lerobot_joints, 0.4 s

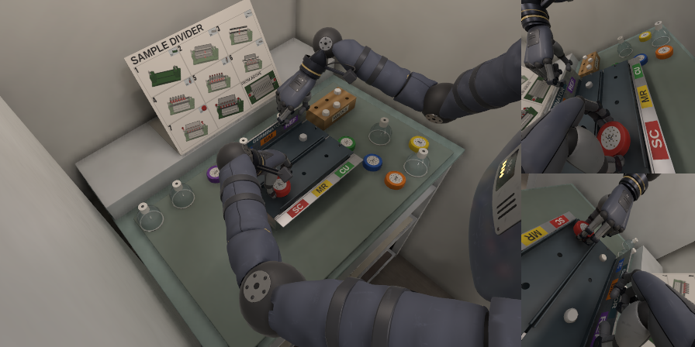R joints 19 28 3 88 58 -87 -66, 534 -321 148, 11 -6 -99, 43 90 0, 23, tips 17 20 106, 17 73 107, 6 43 74, -10 40 66, -21 39 59. L joints 61 3 -83 57 96 -58 -50, 497 -118 116, -14 1 -99, 9 100 0, 50, tips 15 -14 125, 24 -78 125, 6 -78 125, -10 -42 56, -22 -42 51. Torso joints 831. Base. Camera 294 348 836, 29 -53 -80, -91 -40 -6
{"right_j1.pos": 18.7, "right_j2.pos": 27.9, "right_j3.pos": 3.5, "right_j4.pos": 88.1, "right_j5.pos": 58.0, "right_j6.pos": -87.4, "right_j7.pos": -66.4, "right_grip.pos": 24, "right_thumb_x.pos": 16.8, "right_thumb_y.pos": 20.5, "right_thumb_z.pos": 106.3, "right_index_x.pos": 16.5, "right_index_y.pos": 73.4, "right_index_z.pos": 107.4, "right_middle_x.pos": 6.5, "right_middle_y.pos": 43.3, "right_middle_z.pos": 74.3, "right_ring_x.pos": -9.8, "right_ring_y.pos": 40.2, "right_ring_z.pos": 66.0, "right_little_x.pos": -21.1, "right_little_y.pos": 39.0, "right_little_z.pos": 59.4, "left_j1.pos": 61.1, "left_j2.pos": 2.8, "left_j3.pos": -82.6, "left_j4.pos": 57.4, "left_j5.pos": 96.2, "left_j6.pos": -57.8, "left_j7.pos": -49.7, "left_grip.pos": 52, "left_thumb_x.pos": 15.0, "left_thumb_y.pos": -13.6, "left_thumb_z.pos": 124.6, "left_index_x.pos": 23.7, "left_index_y.pos": -78.4, "left_index_z.pos": 125.1, "left_middle_x.pos": 6.5, "left_middle_y.pos": -78.0, "left_middle_z.pos": 125.2, "left_ring_x.pos": -10.3, "left_ring_y.pos": -42.0, "left_ring_z.pos": 56.4, "left_little_x.pos": -21.8, "left_little_y.pos": -41.8, "left_little_z.pos": 51.2, "t1.pos": 830.6, "forward.pos": 0.0, "left.pos": 0.0, "turn_left.pos": 0.0}

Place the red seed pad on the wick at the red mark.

{"right_j1.pos": 17.2, "right_j2.pos": 28.7, "right_j3.pos": 5.4, "right_j4.pos": 90.0, "right_j5.pos": 57.4, "right_j6.pos": -87.1, "right_j7.pos": -62.6, "right_grip.pos": 24, "right_thumb_x.pos": 16.5, "right_thumb_y.pos": 20.1, "right_thumb_z.pos": 106.9, "right_index_x.pos": 16.5, "right_index_y.pos": 73.5, "right_index_z.pos": 107.3, "right_middle_x.pos": 6.5, "right_middle_y.pos": 43.6, "right_middle_z.pos": 73.8, "right_ring_x.pos": -9.8, "right_ring_y.pos": 40.6, "right_ring_z.pos": 65.7, "right_little_x.pos": -21.4, "right_little_y.pos": 39.5, "right_little_z.pos": 59.0, "left_j1.pos": 60.1, "left_j2.pos": 2.4, "left_j3.pos": -82.7, "left_j4.pos": 56.6, "left_j5.pos": 95.5, "left_j6.pos": -56.7, "left_j7.pos": -50.8, "left_grip.pos": 37, "left_thumb_x.pos": 15.9, "left_thumb_y.pos": -25.6, "left_thumb_z.pos": 123.5, "left_index_x.pos": 23.1, "left_index_y.pos": -71.8, "left_index_z.pos": 124.5, "left_middle_x.pos": 6.4, "left_middle_y.pos": -72.5, "left_middle_z.pos": 124.1, "left_ring_x.pos": -10.5, "left_ring_y.pos": -42.2, "left_ring_z.pos": 56.3, "left_little_x.pos": -21.3, "left_little_y.pos": -41.3, "left_little_z.pos": 51.4, "t1.pos": 830.7, "forward.pos": -0.1, "left.pos": 0.0, "turn_left.pos": 0.0}
